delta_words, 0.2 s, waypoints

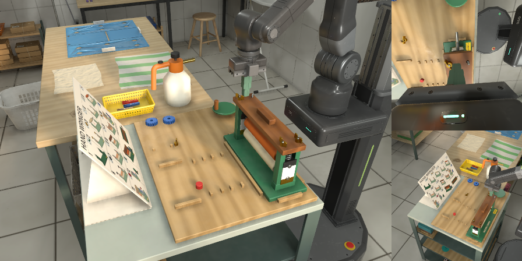R 154 523 972, 0 100 1, 95 0 33, 0. Base. Camera 741, -1 57 82, 100 2 0

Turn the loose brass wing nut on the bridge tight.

R left 5 near 15 ccw 1 B500500500
